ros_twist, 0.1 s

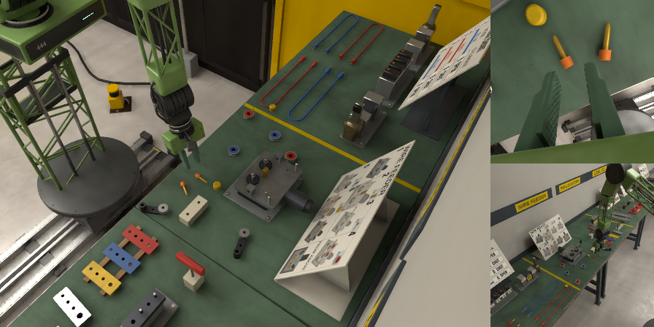R 779 -100 72, 21 -6 -98, -32 -95 -1, 27. Base. Camera 1310 -701 1040, -32 55 -77, 86 51 1

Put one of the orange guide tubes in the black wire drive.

twist: {linear: {x: -0.079, y: -0.056, z: -0.042}, angular: {x: -0.04, y: -0.16, z: -0.61}}
gripper: {position: 0.027}
cmd_vel: {linear: {x: 0.000, y: 0.000}, angular: {z: 0.00}}
